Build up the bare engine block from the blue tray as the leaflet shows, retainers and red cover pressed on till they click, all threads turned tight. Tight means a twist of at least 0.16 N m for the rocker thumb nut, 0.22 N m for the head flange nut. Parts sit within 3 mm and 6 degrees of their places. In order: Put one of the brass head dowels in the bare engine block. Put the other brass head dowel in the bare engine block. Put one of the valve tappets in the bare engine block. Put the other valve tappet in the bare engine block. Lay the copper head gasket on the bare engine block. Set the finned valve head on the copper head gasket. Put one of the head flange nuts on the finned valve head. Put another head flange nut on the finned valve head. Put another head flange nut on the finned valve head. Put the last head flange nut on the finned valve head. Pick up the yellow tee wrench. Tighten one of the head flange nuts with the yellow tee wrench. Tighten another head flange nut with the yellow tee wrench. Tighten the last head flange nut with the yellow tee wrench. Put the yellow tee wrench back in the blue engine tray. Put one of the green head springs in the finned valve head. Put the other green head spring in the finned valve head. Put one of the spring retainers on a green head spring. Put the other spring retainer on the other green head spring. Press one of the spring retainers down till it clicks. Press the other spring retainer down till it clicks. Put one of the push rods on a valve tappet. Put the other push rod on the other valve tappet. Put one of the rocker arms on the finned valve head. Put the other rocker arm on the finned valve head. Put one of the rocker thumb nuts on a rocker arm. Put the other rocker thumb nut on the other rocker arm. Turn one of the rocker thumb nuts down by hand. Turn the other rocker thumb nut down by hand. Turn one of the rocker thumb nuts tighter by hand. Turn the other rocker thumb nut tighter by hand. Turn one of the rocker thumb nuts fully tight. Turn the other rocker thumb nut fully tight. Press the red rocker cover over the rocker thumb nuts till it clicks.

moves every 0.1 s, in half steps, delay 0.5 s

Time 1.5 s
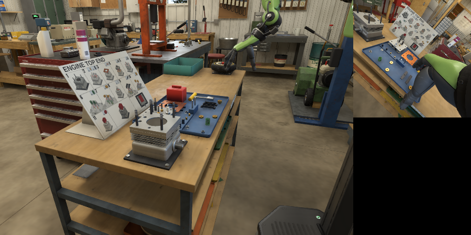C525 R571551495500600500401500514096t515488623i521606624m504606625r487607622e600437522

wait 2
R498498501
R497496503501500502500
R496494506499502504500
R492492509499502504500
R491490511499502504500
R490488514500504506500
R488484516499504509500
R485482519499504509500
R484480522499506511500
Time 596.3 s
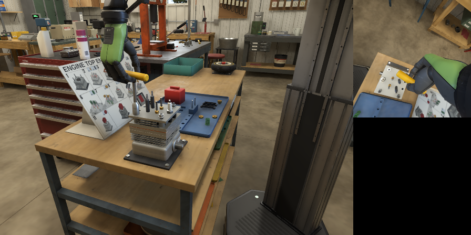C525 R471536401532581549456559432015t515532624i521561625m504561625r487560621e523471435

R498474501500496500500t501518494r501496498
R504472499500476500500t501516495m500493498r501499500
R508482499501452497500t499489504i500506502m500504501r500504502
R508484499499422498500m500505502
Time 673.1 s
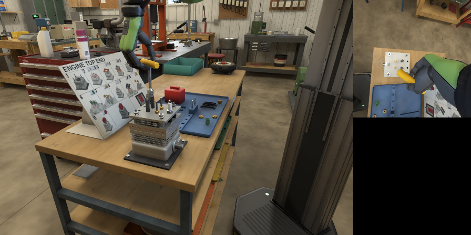C525 R479532424547580537437560450015t515532624i521562625m504561625r487560621e534474453

R509482503498388501500m501490496r501496499
R508480506498388501500
R507482508498388501500t499520493i499489497m501491496
R504482507499390498500
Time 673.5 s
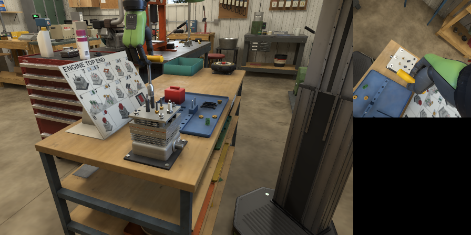C525 R479527425511581558486559421014t515532624i521561625m503561625r487560621e537476451

R492482501503392489500t498519493i499490497r500497499
R477482495506394479500t498517494i500491497m501492496
R475482493506412479500t498516495i500492497
R484482495501436483500t498515495
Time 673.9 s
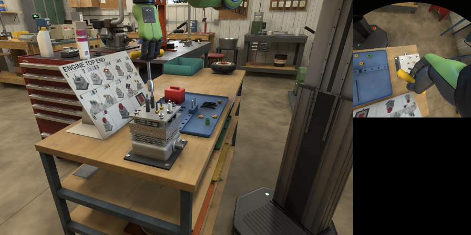C525 R479524425469582549543558430014t515533624i521562625m504561626r488560622e540483451

R493488498499466492500i499493498m500493497
Rt498516495
R501498502500500500500t498517495
hold
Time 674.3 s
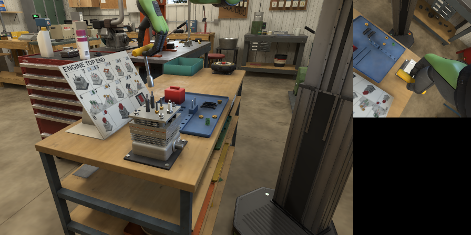C525 R476521424451585517584552483014t515532624i521561625m504561625r487560622e539480450

hold
Rt498514495 B500500501
R502498499t498513496i500494498r500498499 B500500511
Rt497512496 B500500529
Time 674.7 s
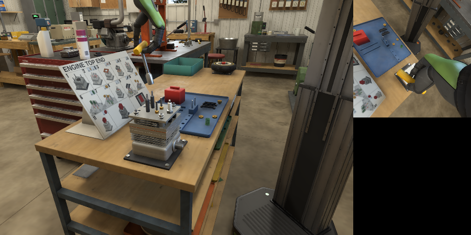C525 R474519423453588507588547502014t515532624i521562625m504561625r487560622e536473449

R503498495 B500500546
B500500555
Rt498513496 B500500554
B500500543
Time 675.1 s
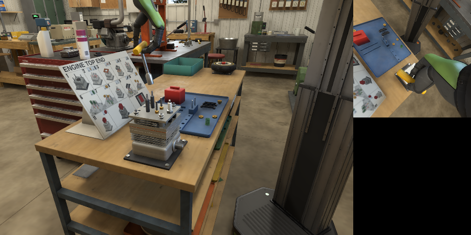C525 R474519422453588507588547502014t515532624i521562625m504561625r487560622e536473449

Rt498514495 B500500524
B498500507
R498498507 B494500498
Rt499516495i500493498 B492500498
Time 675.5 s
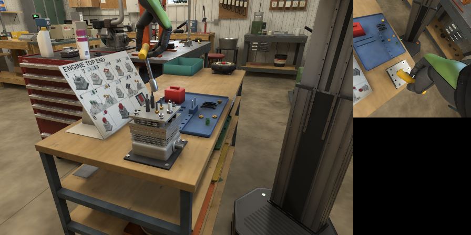C525 R481519400453588500587547514015t514532624i521561625m504561625r487561622e538473437

Rt499518494i500491497m501492496
Rt499519494
R501500496
hold
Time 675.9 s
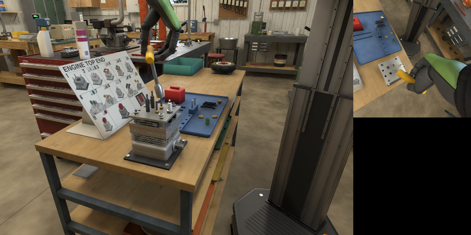C525 R485519390453588498586547519015t514532624i521562625m504561625r487561622e540472428

hold
Rt499518494
Rt499517494i499492497
hold
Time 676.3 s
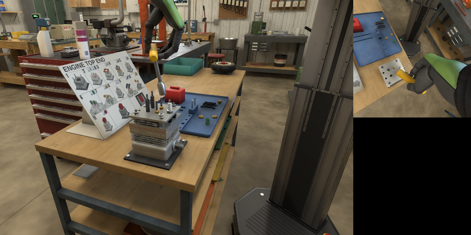C525 R486519392453588498586547519014t514532624i521561625m504561625r487561622e542473430

hold
hold
Rt499519493i500491497m500491496r501497499
hold
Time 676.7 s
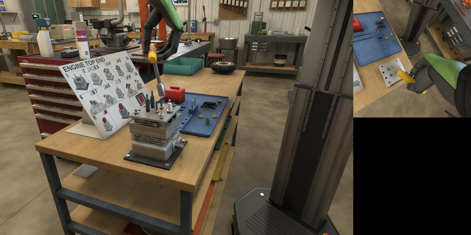C525 R486519392453588497586547519014t514532624i521561625m504561625r487561622e542473430

R505508503497500503500
R506522504494500506500
R509534510492502509500
R512536513489502512500
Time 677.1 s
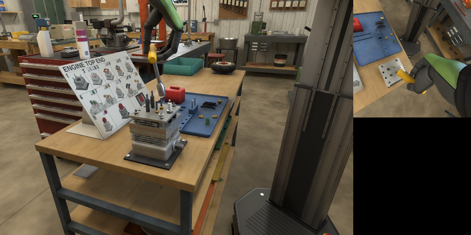C525 R486519392453588498586547519014t514532624i521561625m504561625r487561622e542473430

R518536515487502512500
R518532515489500512500
R511520509492500509500
R503506503
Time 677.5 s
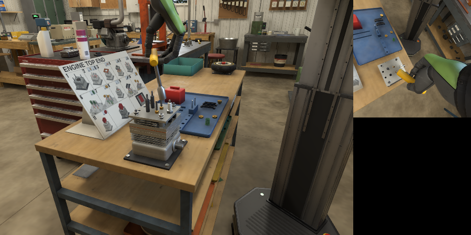C525 R487523393449586494584551517014t514532624i521562625m503561625r488561622e544481432

hold
hold
hold
hold
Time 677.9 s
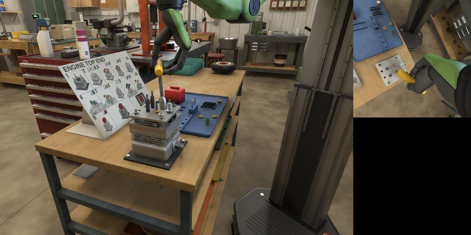C525 R490529395443581489580558512014t515532624i521562625m503561625r488561622e550492437

R496502501
R492508501502502499500
R494506500
R497500499500500500500
hold
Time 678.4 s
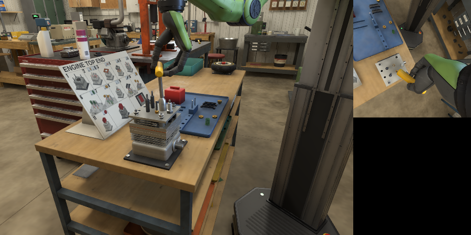C525 R490530395442581488580559512014t515532624i521562625m503561625r488561622e551494438

hold
hold
hold
R508504506496500506500
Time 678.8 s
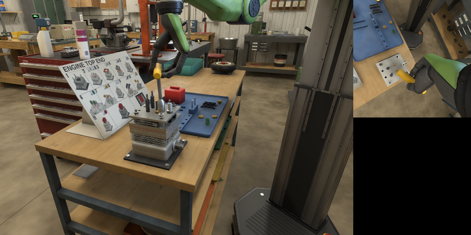C525 R488531396442581490580559511014t515532624i521562625m503561625r488561622e550493438

R517508513489500512500
R522510516488500514500
R519508515488502514500
R511506509
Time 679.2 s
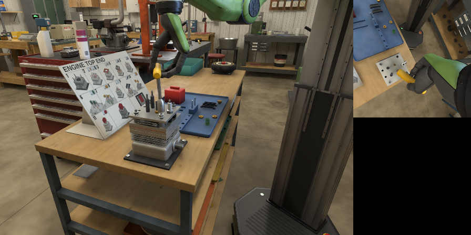C525 R488531396442581489580559512014t515532624i521562625m503561625r488561622e550493438

R503506503
R498504501
R500506500
R500502500
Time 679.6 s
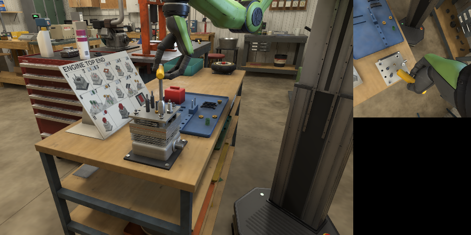C525 R491532397437576484576565508014t515532624i521562625m503561625r488561622e555501441

R499502498
R495504497t500520493m501491496r500497499
R494504496500502500500
R494502494501514496500t500521493i500491497
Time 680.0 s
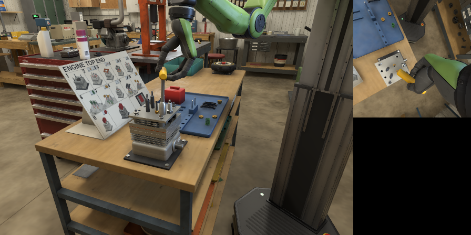C525 R492533398434573483573568505014t515532624i521561625m503561625r488561621e558504444

R491502490503528491500t500521492
R489502491505536488500
R491502490505536488500
R493502490505536490500
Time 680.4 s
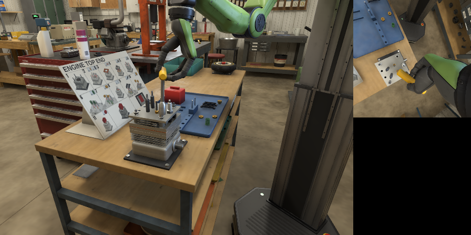C525 R492533398434573483573568505014t515532624i521561625m503561625r488560621e558504443

R491502490505536490500t500523492i499490497m501490496
R491504490506538492500
R493504490506540492500
R496504493504550494500
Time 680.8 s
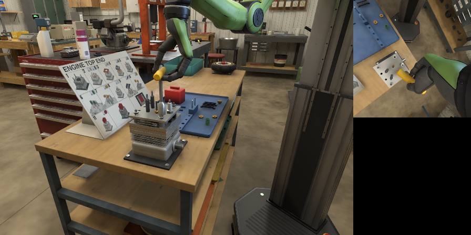C525 R490533397436576495577564493014t515532624i521561624m504561625r487560621e554500440

R498504494503560497500t500522492i500493497m501492496r500498500
R499504496502568499500t499521493i500493498m501492497r500499500
R499506496502574499500t499520493i500494498
R499506498502578499500r500498499
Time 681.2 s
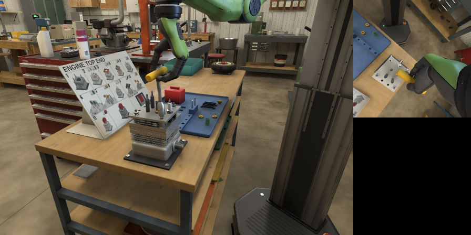C525 R488533396442580514576559475014t515532624i521560624m504560625r487560621e549492436

R499506498502570499500m500493497
R500506500502522499500t499519494
R503506503500472500500
R508506504500452500500
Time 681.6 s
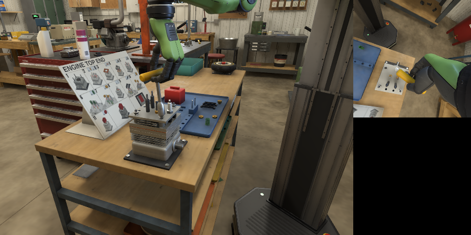C525 R488533396458581541557558443014t515531624i522560625m504560625r487560622e545483433

R506506504500456500500
R500508500500492500500
R497508497502528499500
R497508499501522497500
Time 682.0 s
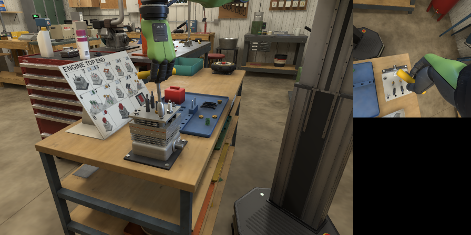C525 R488533396473581552538559429014t515531624i522560625m504560625r487560621e544481433

R500506500501500497500
R503506501500492500500
Rt499520493r500499500
hold
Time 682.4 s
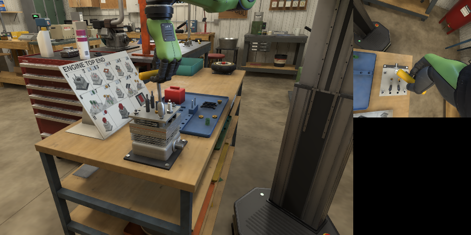C525 R489534396464581546549558435014t515531624i522560624m504560625r487560621e545482433

hold
R500500500
R500492500t500521493
R500486500
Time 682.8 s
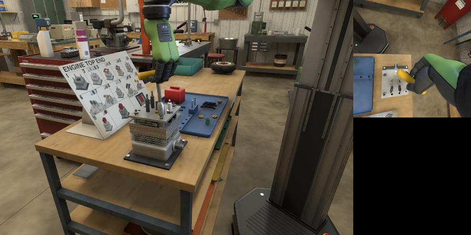C525 R489534396466581548546558433014t515531624i522560624m504560624r487559621e545482433

R500482500i499492497m501492497r500498499
R501486502t499518493r500497499
hold
R500498500
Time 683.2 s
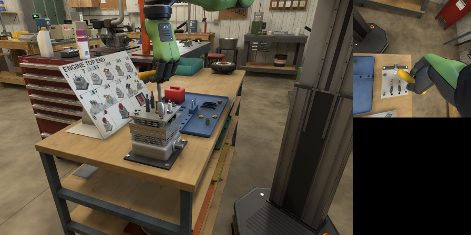C525 R489533396466581548547558434014t515532624i522561625m504561625r487560622e545483433

hold
Rt500521493i499490497m500491496
Rt500522492
hold
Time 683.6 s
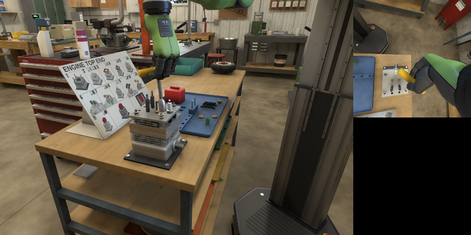C525 R489531396466581548547558434014t515533624i521561625m504561625r487560622e545482433

Rt499520493r501497499
R499498498500496500500
R500498494500478500500t499518494i500490497
R501498489500454500500i500491497
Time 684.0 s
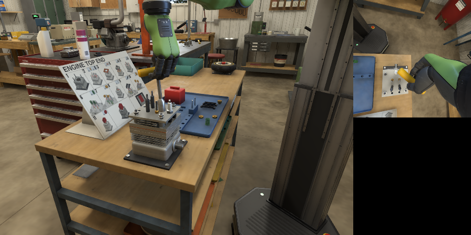C525 R489531396466581548547558434013t515533624i521562625m504561625r487560622e545482433

R503500495498430501500t499517494
R505498503498410501500i500492497m501492496r500498499
R509498508498402501500t499516495m501492497
R505498509498404501500
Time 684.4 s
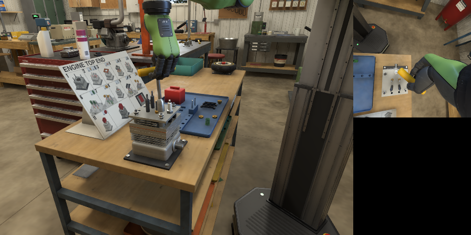C525 R488531396465581547549558435013t515533624i521562625m504561625r487560622e545482433

R502500508499420503500t499518494
R500500506499442503500i499492498
R501502502500470500500
R501502502
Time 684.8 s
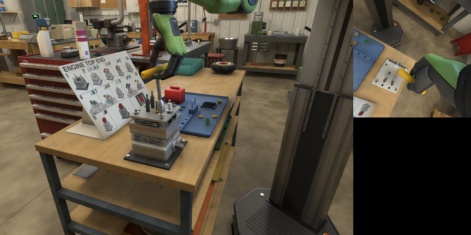C525 R489531394446582520576558470014t515533624i522561625m504561625r487560621e547486433

Rt499516494
R501500502500500500500t498515495i499493498
R500500500t498514495m500493497
hold
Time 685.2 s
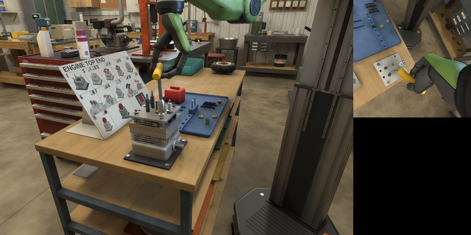C525 R489531394443581488580559512014t515533624i521562625m504561625r487560621e550493437

R500498500
hold
hold
R505500509496502506500
R512504519489502512500t499515495m501492497
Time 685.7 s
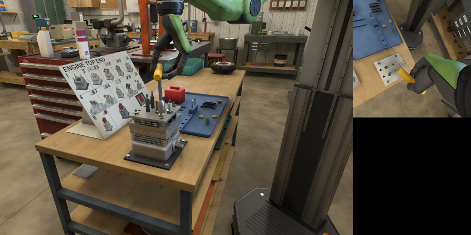C525 R489531394443581488580558512014t514532624i521562625m504561625r487560621e550493437

R517508522488502514500
R518506517488500514500
R511506509492500509500
R505506503
R499504498
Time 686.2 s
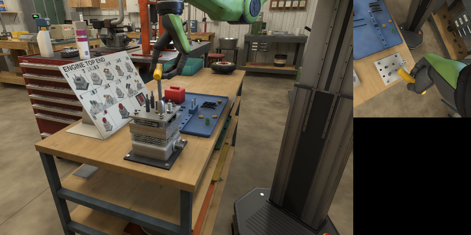C525 R489531394441580488579560511014t514532624i521562625m504561625r487560621e551494437

R500504500
R500502500
R497502499
R495502497
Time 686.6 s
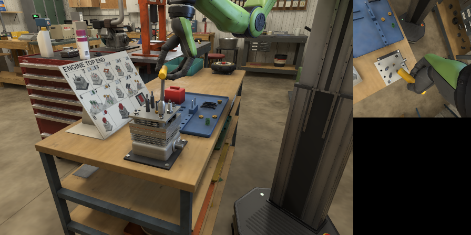C525 R492533398434573482573568506014t514532624i521562625m504561626r487560621e558504443

R494502496500502500500
R492502494503516495500
R491500492503528491500
R491500490503534491500r500499500
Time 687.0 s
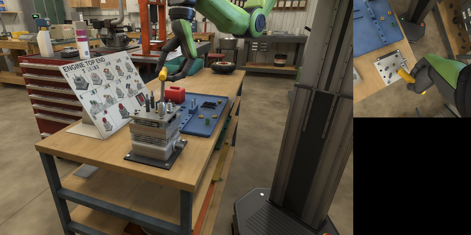C525 R492534398434573482573568506014t514532624i521561625m504561625r487560621e558504443

R491500490505536490500
R491500490505538490500
R491500490505538490500
R491500490506536492500
